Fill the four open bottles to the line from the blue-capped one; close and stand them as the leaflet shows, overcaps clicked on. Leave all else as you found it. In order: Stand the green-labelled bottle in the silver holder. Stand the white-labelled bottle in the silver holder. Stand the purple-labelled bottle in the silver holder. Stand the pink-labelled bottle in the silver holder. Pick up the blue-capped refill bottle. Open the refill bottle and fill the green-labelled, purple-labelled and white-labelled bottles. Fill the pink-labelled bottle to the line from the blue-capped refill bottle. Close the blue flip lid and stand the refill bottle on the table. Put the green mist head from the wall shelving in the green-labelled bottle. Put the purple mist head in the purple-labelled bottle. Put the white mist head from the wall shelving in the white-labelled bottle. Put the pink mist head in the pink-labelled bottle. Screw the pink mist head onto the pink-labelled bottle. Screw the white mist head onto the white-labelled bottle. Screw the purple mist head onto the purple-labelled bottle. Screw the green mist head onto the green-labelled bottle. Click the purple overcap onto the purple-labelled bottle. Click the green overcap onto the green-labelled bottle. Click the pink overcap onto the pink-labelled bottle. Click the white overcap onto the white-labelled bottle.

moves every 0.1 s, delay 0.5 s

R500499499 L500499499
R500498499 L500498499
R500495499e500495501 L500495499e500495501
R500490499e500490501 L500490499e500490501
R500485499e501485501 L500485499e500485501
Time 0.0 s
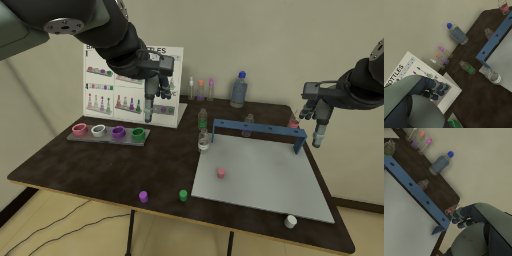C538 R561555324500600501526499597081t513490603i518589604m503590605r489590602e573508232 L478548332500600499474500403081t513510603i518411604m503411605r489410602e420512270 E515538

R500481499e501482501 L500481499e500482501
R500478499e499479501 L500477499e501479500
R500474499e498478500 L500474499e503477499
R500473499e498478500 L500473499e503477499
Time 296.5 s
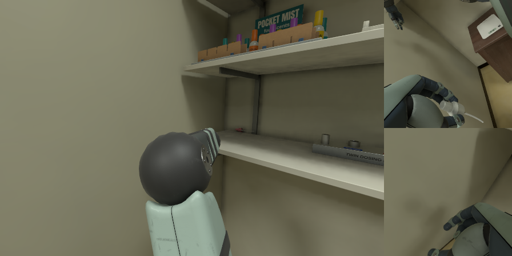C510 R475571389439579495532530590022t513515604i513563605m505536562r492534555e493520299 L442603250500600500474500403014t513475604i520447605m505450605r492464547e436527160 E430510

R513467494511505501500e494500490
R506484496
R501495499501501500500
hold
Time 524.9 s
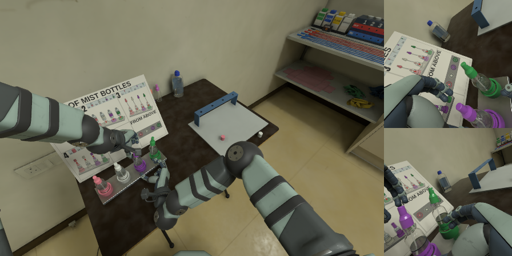C548 R456645331421524556558500582056t512505604i520573605m505574605r492534555e529588304 L443628340500600500498500400053t513493605i520428605m505428605r491466555e426520282 E500548

hold
hold
hold
hold
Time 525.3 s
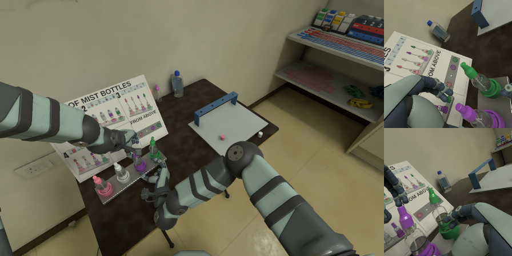C548 R456645331421524556558500582056t512505604i520573605m505574605r492534555e529588304 L443628340500600500498500400053t513493605i520428605m505428605r491466555e426520282 E500548

hold
hold
hold
hold
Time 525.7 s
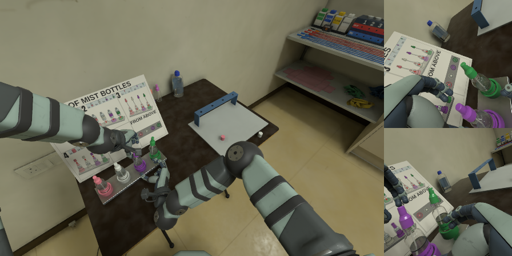C548 R456645331421524556558500582056t512505604i520573605m505574605r492534555e529588304 L443628340500600500498500400053t513493605i520428605m505428605r491466555e426520282 E500548

hold
hold
hold
hold
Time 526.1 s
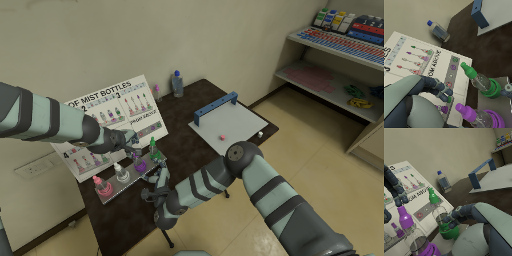C548 R456645331421524556558500582056t512505604i520573605m505574605r492534555e529588304 L443628340500600500498500400053t513493605i520428605m505428605r491466555e426520282 E500548

hold
hold
hold
hold
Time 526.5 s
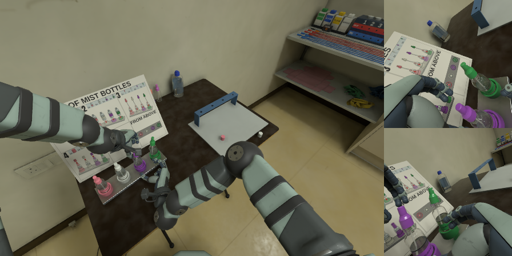C548 R456645331421524556558500582056t512505604i520573605m505574605r492534555e529588304 L443628340500600500498500400053t513493605i520428605m505428605r491466555e426520282 E500548

hold
hold
hold
hold
